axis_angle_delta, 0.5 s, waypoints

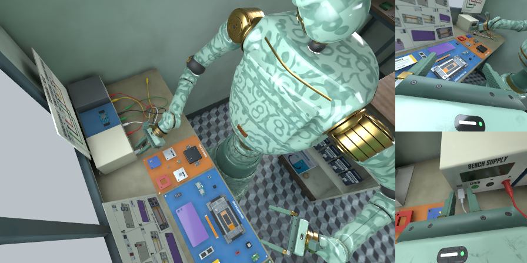R 524 -221 54, 83 -1 -56, -1 -100 0, 27. L 264 330 176, 54 -79 -29, -82 -58 3, 110. Base. Camera 536 182 961, -29 -34 -90, -84 54 7

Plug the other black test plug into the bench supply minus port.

right position: -3.4 -2.2 2.1; rotation: 0.00 0.00 1.00 26.7
left position: 0.0 -0.1 0.1; rotation: 0.55 0.83 0.07 0.1
base: 0.0 0.0 0.0
